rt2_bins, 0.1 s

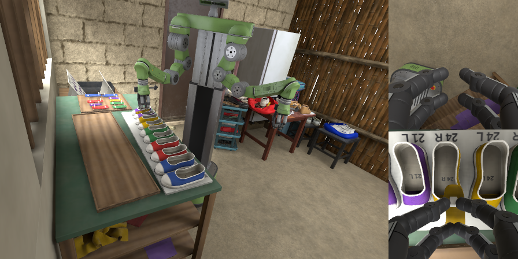R 414 -241 907, -5 3 -100, 64 77 -1, 5, tips 19 -10 146, 18 11 145, -18 6 147, -18 -4 147. L 200 564 930, 0 1 -100, 96 27 0, 12, tips 18 15 147, 18 -14 147, -18 -14 147, -18 14 147. Base. Camera 1498 451 1420, -86 -27 -44, -36 92 13

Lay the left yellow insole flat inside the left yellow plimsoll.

0 129 145 127 129 131 128 255 128 128 128 128 128 128 128 128 128 128 128 128 128 128 128 128 128 128 229 128 128 128 128 128 128 128 128 128 128 128 128 128 128 128
